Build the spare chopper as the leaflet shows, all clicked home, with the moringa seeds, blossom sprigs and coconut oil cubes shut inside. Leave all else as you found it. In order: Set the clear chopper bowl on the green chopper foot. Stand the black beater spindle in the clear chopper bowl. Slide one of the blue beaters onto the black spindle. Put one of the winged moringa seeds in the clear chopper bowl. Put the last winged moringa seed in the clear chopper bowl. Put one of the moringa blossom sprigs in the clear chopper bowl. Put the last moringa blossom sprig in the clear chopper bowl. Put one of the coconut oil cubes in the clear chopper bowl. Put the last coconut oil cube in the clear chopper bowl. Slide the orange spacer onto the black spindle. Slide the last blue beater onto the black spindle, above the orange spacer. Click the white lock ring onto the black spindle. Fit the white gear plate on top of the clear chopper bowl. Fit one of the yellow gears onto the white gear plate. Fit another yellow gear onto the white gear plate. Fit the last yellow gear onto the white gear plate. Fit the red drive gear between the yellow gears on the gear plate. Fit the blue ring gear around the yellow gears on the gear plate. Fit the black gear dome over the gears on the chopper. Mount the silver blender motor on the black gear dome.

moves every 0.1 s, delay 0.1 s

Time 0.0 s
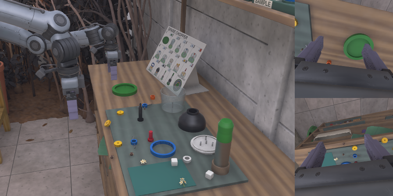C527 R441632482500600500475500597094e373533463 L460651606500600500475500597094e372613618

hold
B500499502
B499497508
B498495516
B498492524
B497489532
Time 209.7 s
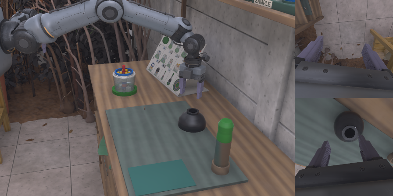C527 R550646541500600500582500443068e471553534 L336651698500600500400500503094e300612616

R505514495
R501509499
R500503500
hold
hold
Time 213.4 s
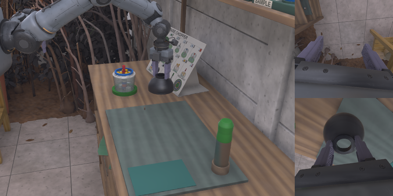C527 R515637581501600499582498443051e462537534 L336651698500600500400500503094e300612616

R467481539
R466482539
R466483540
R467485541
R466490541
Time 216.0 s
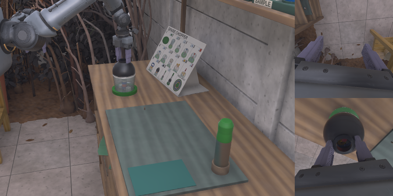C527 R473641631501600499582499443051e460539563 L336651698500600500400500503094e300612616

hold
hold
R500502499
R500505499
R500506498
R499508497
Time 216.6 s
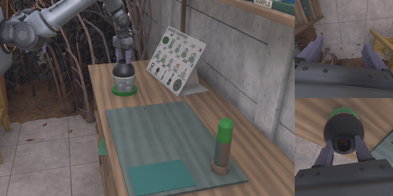C527 R473642631501600500582499443051e461540563 L336651698500600500400500503094e300612616

hold
hold
R499505499
R500502500
R500501500
R500501500500500500511
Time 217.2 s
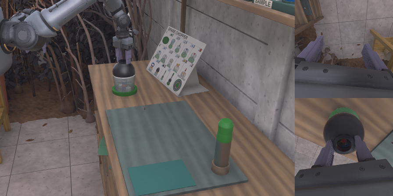C527 R473642631501600500582499443051e460540563 L336651698500600500400500503094e300612616

hold
hold
hold
R500500500
hold
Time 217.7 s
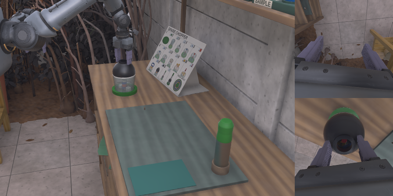C527 R473642631501600500582499443062e460540563 L336651698500600500400500503094e300612616

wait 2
R500490500
R501481498500500500510
R506481492
R511486483
R520491471500501500500
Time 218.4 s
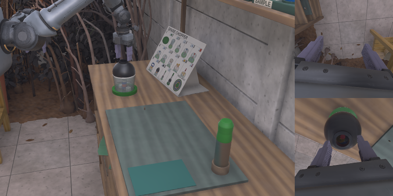C527 R474636629501600500582499443063e460537560 L336651698500600500400500503094e300612616

R526494462500502500500
R528497458499502500500
R529498457499502500500
R530497457
R530497457500502499500
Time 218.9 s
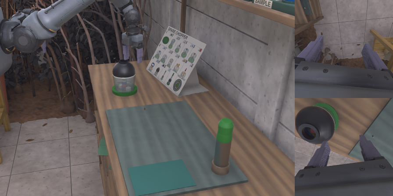C527 R488633609501600500580499440072e462536543 L336651698500600500400500503094e300612616

R529497457
R529497456500502500500
R530497457
R530497457499502500500
R529496457499502500500
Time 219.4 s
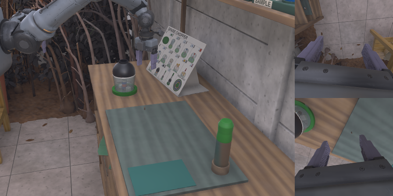C527 R504631585501600500578500438072e460534529 L336651698500600500400500503094e300612616

R529496457500502500500
R530497457500502500500
R530497457
R529497457500502499500
R529497456
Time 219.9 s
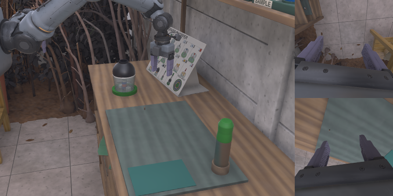C527 R523629559500600500576500435072e458534523 L336651698500600500400500503094e300612616

R529497457500502500500
R530497458
R530497457500502500500
R529497457
R529497457499502499500
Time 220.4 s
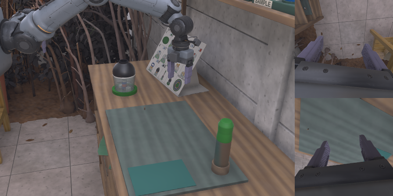C527 R539627535500600500573500432072e462539525 L336651698500600500400500503094e300612616

R529498458499502499500
R527498461500502500500
R523498466
R517498475
R511499485499501499500
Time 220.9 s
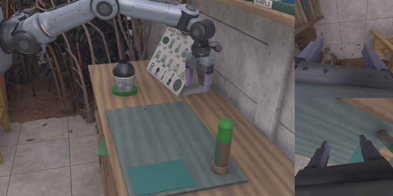C527 R552626516500600500572500430072e469551528 L336651698500600500400500503094e300612616

R505500493
hold
R500500500500500500500
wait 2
B499500500
B493498500
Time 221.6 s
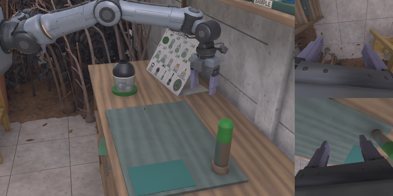C527 R555626511500600500571499430072e471556528 L336651698500600500400500503094e300612616

B480494500
B466490500
R501499498 B455487499
B447485499
B444484500
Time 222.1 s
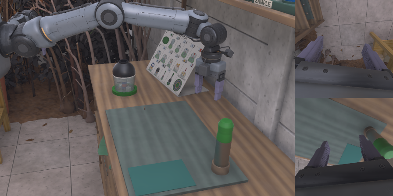C527 R560626495500600499571499430072e476556508 L341650681500600500400500503094e306612597

B444484500
B448485500
B456488500
B467491500
B480494500
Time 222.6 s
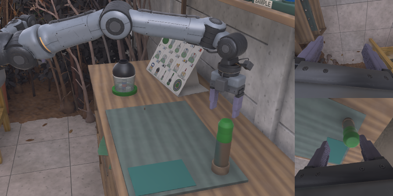C527 R567626466500600499571499430072e483556482 L348651653500600500400500503094e312612570

hold
hold
hold
hold
hold
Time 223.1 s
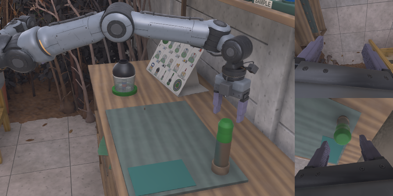C527 R568626464500600500571500430072e483556480 L349651650500600500400500503094e313612569

hold
R499510502
R498521503
R498530502
R499535500
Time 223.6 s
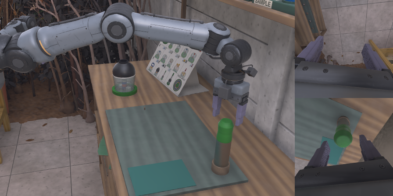C527 R567630464500600500571499430072e483557480 L349651650500600500400500503094e313612568

R500537500
R500535501
R500527500
R500519500
R501509500
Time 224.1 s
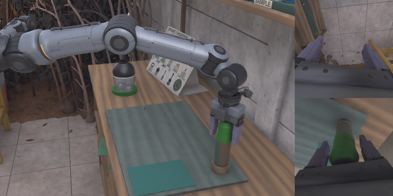C527 R567649464500600500571500430072e486566477 L349651650500600500400500503094e313612568

hold
hold
R500500500500500500460
R500501500500500500460
R500501500500500500460
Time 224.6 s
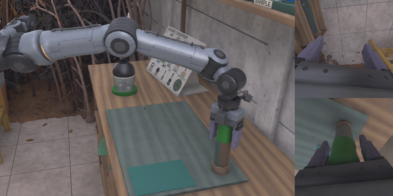C527 R567651464500600500571499430072e486566477 L349651650500600500400500503094e313612568

hold
hold
hold
R500500500500500500460
R500500500500500500490
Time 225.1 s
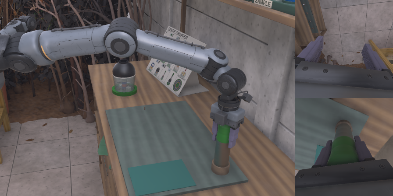C527 R567651464500600500571499430050e486566477 L349651650500600500400500503094e313612568

R500500500500500500490
R500500500500500500490
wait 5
R500490500
R500479500
R500468501
R498463505
R492469515
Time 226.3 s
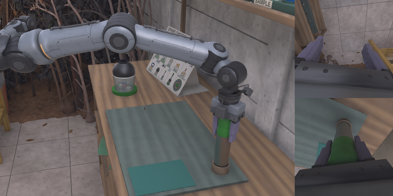C527 R567644465500600499571499430050e485562478 L349651650500600500400500503094e313612568

R486478527
R480484538
R477485544500500500500e487472499
R476485545
R475486545
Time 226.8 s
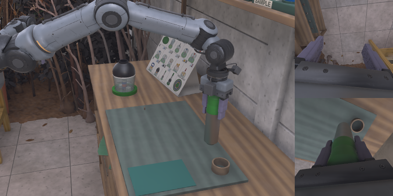C527 R557631483501600499571498430050e477543478 L349651650500600500400500503094e313612568

R476486546
R476486546
R476485546
R476485546
R476486546
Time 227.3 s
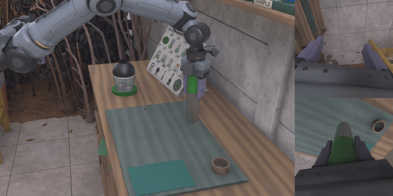C527 R544625506501600499571499430050e473535480 L349651650500600500400500503094e313612568

R476486545
R476486545
R475486546
R476485546
R476485545
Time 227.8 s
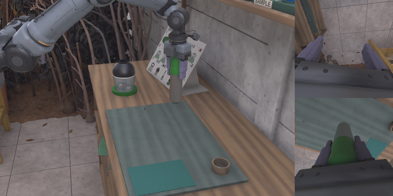C527 R530618531501600499571499430050e470530486 L349651650500600500400500503094e313612568

R476486545
R476487545
R478487542
R481488536
R487491526
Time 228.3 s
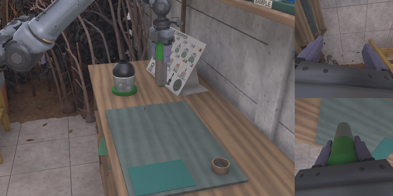C527 R516610557501600499571499430050e466526501 L349651650500600500400500503094e313612568

R492494516
R496496508
hold
hold
hold
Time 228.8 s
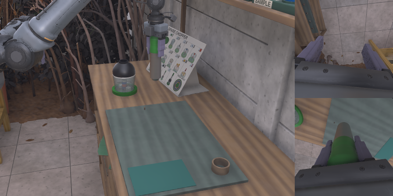C527 R512609564501600499571499430050e466526503 L349651650500600500400500503094e313612568

B503502500
B509506500
B519511500
B529517500
B537523500
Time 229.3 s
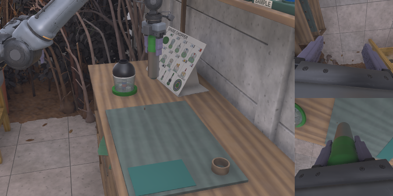C527 R509609569501600499571499430050e463526507 L346651655500600500400500503094e310612573

B543528500
B549531500
B553532500
B555533499
B555534499
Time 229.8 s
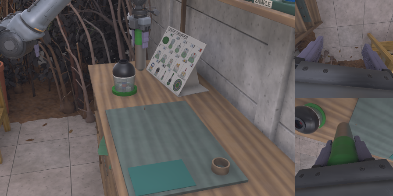C527 R492609599501600499571499430050e445526539 L328651685500600500400500503094e292612604

B553533500
B549531500
B544527500
B537523500
B529518500
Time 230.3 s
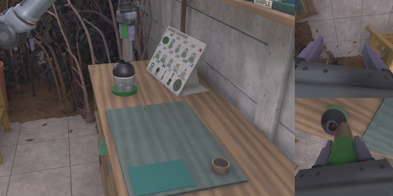C527 R476609625501600499571499430050e430526565 L313650712500600500400500503094e277612630

B521513500
B511507500
hold
hold
hold
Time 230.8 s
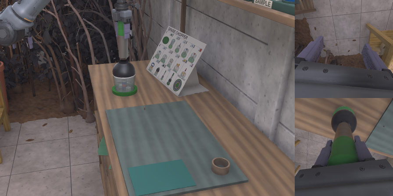C527 R473609631501600499571499430050e426526571 L310651718500600500400500503094e273612636

hold
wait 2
R500500500
R499503499
R499504499
R500503500
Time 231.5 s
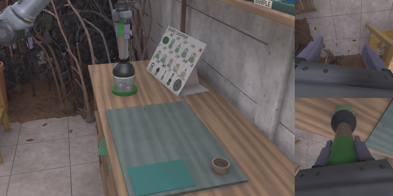C527 R473610631501600499571499430050e427527570 L310651718500600500400500503094e273612636

R500502500
R500503500
R500503500
R500503500
R500502500
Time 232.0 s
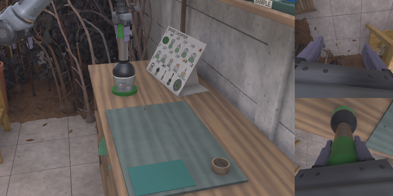C527 R473612631500600499571499430050e428528570 L310651718500600500400500503094e273612636

R500502500
R501501500
hold
hold
hold
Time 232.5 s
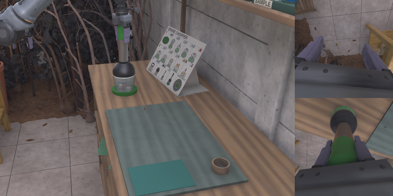C527 R473614631500600499571499430050e428528570 L310651718500600500400500503094e273612636

R500501499
R499504499
R499506498
R498508498
hold
hold
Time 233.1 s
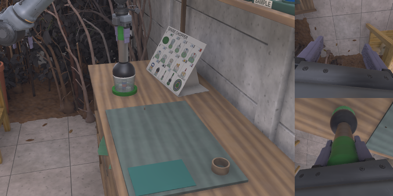C527 R473614630500600500571499430050e429528569 L310651718500600500400500503094e273612636

hold
R499504499
R500502500
R500500501
R500501501500500500526
R500500500
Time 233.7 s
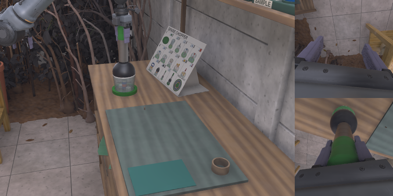C527 R473614631500600499571499430050e428528569 L310651718500600500400500503094e273612636

hold
hold
hold
hold
hold
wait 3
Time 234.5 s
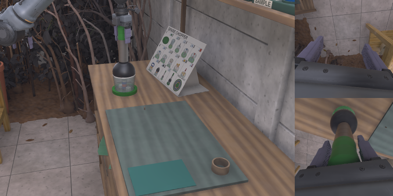C527 R473614631500600500571499430076e428528569 L310651718500600500400500503094e273612636

hold
hold
R494497494
R487493487
R480494481
R476496478
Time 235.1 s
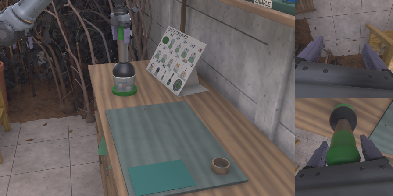C527 R469612627501600500571499430076e427526562 L310651718500600500400500503094e273612636

R470498477
R466499479
R463499482
R464499484
R472499489
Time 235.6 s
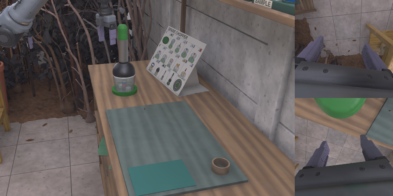C527 R451611615501600500571499430076e424525544 L310651718500600500400500503094e273612636

R482499494
R491499497
hold
hold
hold
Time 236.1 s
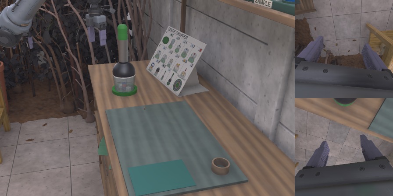C527 R444611613501600500571499430076e424525541 L310651718500600500400500503094e273612636

hold
hold
hold
hold
hold
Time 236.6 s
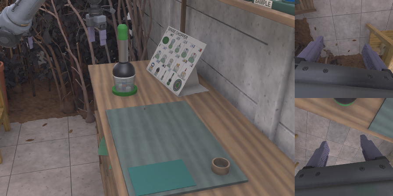C527 R444611613500600500571499430076e424525542 L310651718500600500400500503094e273612636

hold
hold
hold
hold
hold
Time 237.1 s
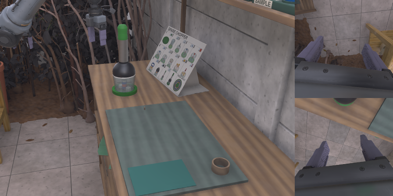C527 R444611613500600500571499430076e424525542 L310651718500600500400500503094e273612636

done
